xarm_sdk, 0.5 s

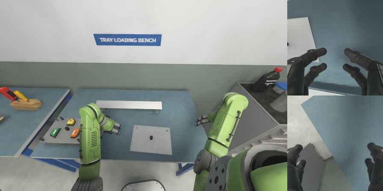R 376 -461 138, 0 0 -100, 57 82 0, 126, tips 18 -74 147, 18 74 147, -18 74 147, -18 -74 147. L 444 142 104, 9 -25 -96, 31 93 -22, 34, tips 18 25 147, 18 -25 146, -18 -25 147, -18 25 146. Base. Camera 113 -10 750, 70 -8 -71, -12 -99 0
right.set_servo_cartesian([375.8, -460.6, 138.2, 180.0, -0.1, 145.1])
right.set_gripper_position(850)
right.move_thumb(18.4, -73.9, 146.7)
right.move_index(18.4, 73.7, 146.7)
right.move_middle(-18.4, 73.7, 146.7)
right.move_ring(-18.4, -73.7, 146.7)
left.set_servo_cartesian([444.1, 142.3, 104.0, -167.4, 9.4, 163.6])
left.set_gripper_position(226)
left.move_thumb(18.3, 24.7, 146.7)
left.move_index(18.4, -24.9, 146.2)
left.move_middle(-18.4, -25.4, 146.9)
left.move_ring(-18.4, 24.9, 146.1)
base.move(0.0, 0.0, 0.0)

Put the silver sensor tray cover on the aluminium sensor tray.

right.set_servo_cartesian([375.8, -460.7, 138.1, 180.0, -0.1, 145.1])
right.move_thumb(18.4, -73.8, 146.7)
right.move_index(18.4, 73.6, 146.7)
right.move_middle(-18.4, 73.6, 146.7)
right.move_ring(-18.4, -73.6, 146.7)
left.set_servo_cartesian([426.2, 3.7, 93.7, -171.4, 19.5, 133.1])
left.set_gripper_position(229)
left.move_thumb(18.3, 24.5, 146.5)
left.move_index(18.4, -25.2, 146.2)
left.move_middle(-18.4, -25.1, 146.2)
left.move_ring(-18.4, 25.2, 146.2)
base.move(0.0, -0.1, 0.0)
